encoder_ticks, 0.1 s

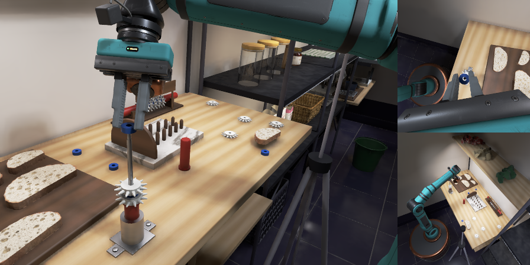R joints -10 -6 90 28 99 85, 551 190 239, -14 45 -88, 95 31 0, 23. Base. Camera 287 556 430, 34 -84 -42, -92 -40 6
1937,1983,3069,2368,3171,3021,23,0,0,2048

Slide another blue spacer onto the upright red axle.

1937,1982,3078,2367,3163,3016,0,0,0,2048
